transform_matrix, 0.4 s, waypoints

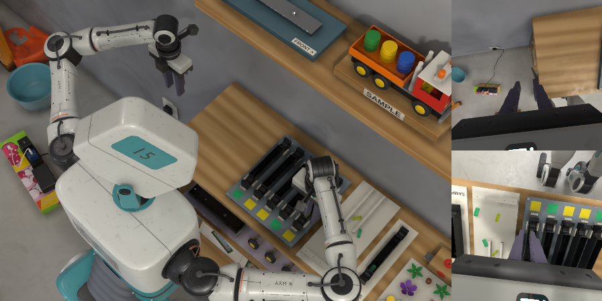R 439 -258 49, 0 0 -100, -3 100 0, 16. L 438 281 132, 0 0 -100, 3 -100 0, 35. Base. Camera -254 -656 1734, 35 37 -86, 70 -71 -2
right matrix: -1.000 -0.029 -0.002 0.439 -0.029 1.000 -0.004 -0.258 0.003 -0.004 -1.000 0.049; gripper: 0.016
left matrix: 0.999 0.032 0.001 0.438 0.032 -0.999 -0.004 0.281 0.000 0.004 -1.000 0.132; gripper: 0.035
base: 0.000 0.000 0.000

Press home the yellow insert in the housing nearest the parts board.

right matrix: -1.000 -0.029 -0.002 0.438 -0.029 1.000 -0.004 -0.259 0.002 -0.004 -1.000 0.032
